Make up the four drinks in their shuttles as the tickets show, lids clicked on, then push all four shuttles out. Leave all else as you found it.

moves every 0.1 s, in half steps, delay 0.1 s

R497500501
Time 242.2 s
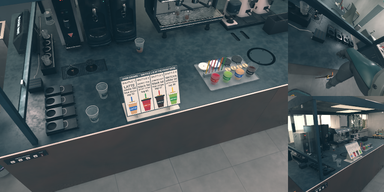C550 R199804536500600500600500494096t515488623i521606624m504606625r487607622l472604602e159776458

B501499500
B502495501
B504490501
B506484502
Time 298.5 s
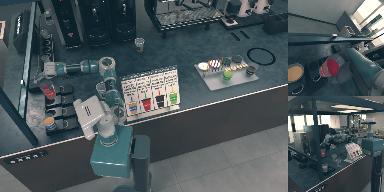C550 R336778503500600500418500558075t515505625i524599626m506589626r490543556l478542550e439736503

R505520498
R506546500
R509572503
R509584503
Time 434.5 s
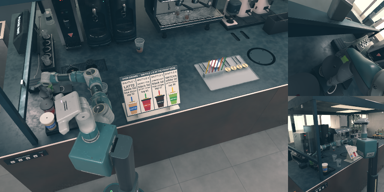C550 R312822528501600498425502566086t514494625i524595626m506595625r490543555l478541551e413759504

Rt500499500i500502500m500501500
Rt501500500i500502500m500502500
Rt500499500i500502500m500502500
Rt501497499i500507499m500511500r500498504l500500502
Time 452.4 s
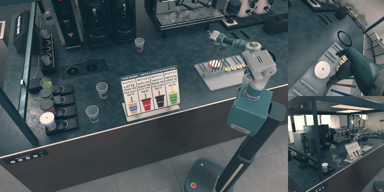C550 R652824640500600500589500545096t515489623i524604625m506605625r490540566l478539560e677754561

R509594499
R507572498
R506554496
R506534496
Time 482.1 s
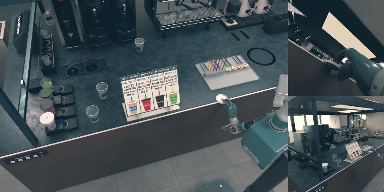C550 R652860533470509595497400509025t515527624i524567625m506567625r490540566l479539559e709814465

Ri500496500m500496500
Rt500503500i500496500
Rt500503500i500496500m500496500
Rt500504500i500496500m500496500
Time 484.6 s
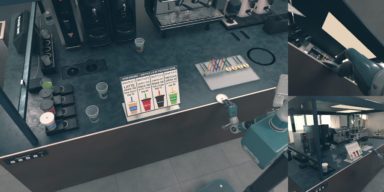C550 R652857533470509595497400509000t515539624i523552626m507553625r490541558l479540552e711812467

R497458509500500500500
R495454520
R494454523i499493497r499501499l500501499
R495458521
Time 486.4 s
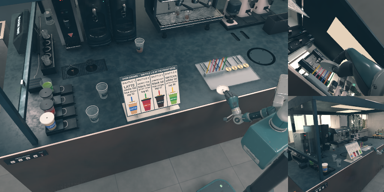C550 R650840541473508596475403501000t515539624i524552625m507553625r490543556l478542551e722800474

R499490502508498471500
R501490503510500472500
R501490504511500470500e514474513
R499490504509498469500
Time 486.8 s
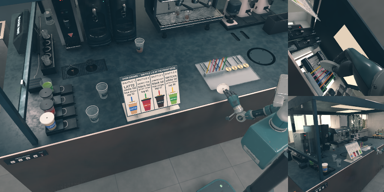C550 R651838543474507596457410495000t515539624i524552625m507553625r490543556l478542551e725796475

R499490502509500469500
R499490502511500470500
R499488502510500472500
R499488502508498471500
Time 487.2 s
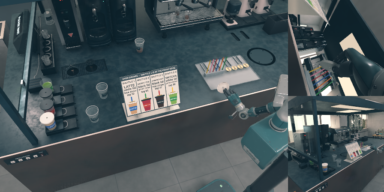C550 R651836544475506597435425488000t515539624i524552625m507553625r490543556l478542551e729790477

R499490502509498469500
R501490504511500470500
R501490504510500472500
R501490503508500471500
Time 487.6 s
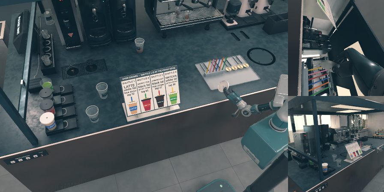C550 R651834545476505597422440484000t515539624i524552625m507553625r490543556l478542551e732786478

R499490502509500469500
R499490502511500470500
R499490502510498472500
R499490502508498471500
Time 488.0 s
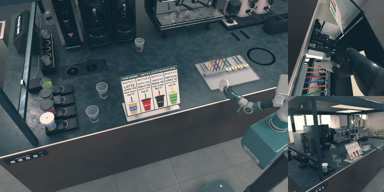C550 R651833546477503597411460480000t515539624i524552625m507553625r490543556l478542551e736781478

R501490503509500469500
R502492501509500469500
R501494498509500469500
R501494498508500471500
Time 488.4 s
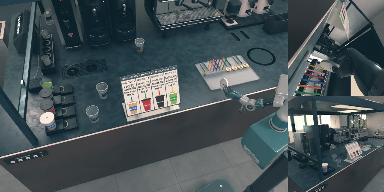C550 R652831547477501597404486477000t515539624i524552625m507553625r490543556l478542551e740775478

R501496498508498471500
R503498497509498469500
R502498494509498469500e506480502
R502500494508500471500t502513496i498494498m499493496
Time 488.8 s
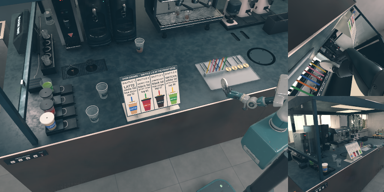C550 R652831547476500597403507476000t515539624i524552625m507553625r490543556l478542551e741772477

R502502494508500471500
R503504492509498469500
R503504492509498469500
R503504491506500470500
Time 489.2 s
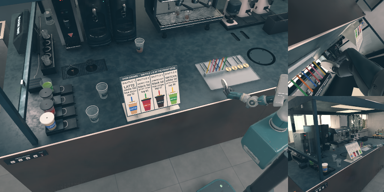C550 R653832546475499597407530476000t515539624i523553626m506553625r490543556l478542551e743769477

R503504491506500470500
R503506491509498469500
R503506491509498469500
R503506491507500468500
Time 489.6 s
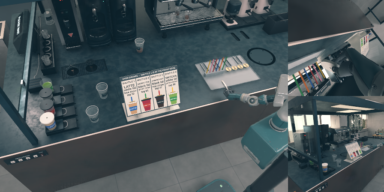C550 R654833545474499597418553478000t515539624i523553626m506553625r490543556l478542551e744767477

R503506491507500468500
R503506491509498469500
R503506491509498469500
R503506491509498469500
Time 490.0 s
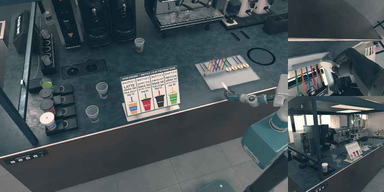C550 R655835544473499596431570481000t515539624i523553626m506553625r490543556l478542551e743765478

R503506491509500469500
R503506491507500468500
R503506491507498468500
R503506491508498471500
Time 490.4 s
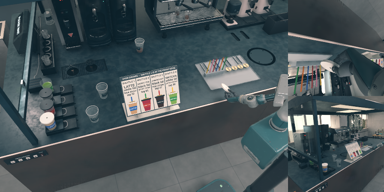C550 R656837542472500596452586486000t515539624i523553626m506553625r490543556l478542551e741763481

R503506491508500471500
R503506491509500469500e483492517
R503506491507500468500
R503506491506500470500
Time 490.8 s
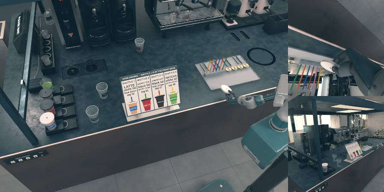C550 R657838541471500596470595490000t515539624i523553626m506553625r490543556l478542551e738763483

R504510489507498473500
R506514487507498473500
R505522485507500473500
R503528484506500477500
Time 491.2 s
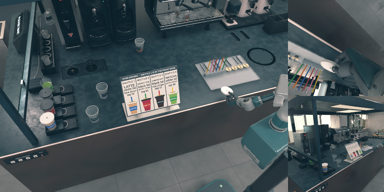C550 R658841539470502595491599495000t515539624i523553626m506553625r490543556l478542551e734763486

R504538482503500484500
R507542481503502492500
R503534484
R502522488t501512495i499492497m500494497
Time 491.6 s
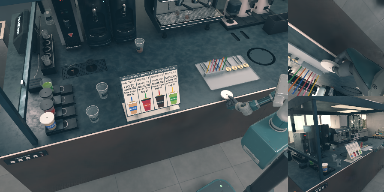C550 R660850535470502596501600498000t515539624i523553626m506553625r490543556l478542551e729769488

R500510494
R499504496
hold
Rt501513496i498494498
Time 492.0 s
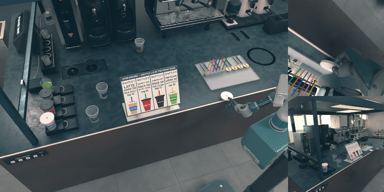C550 R660852535471502596500600498000t515539624i524552625m507553625r490543556l478542551e729770488

hold
hold
hold
R499512496503498503500
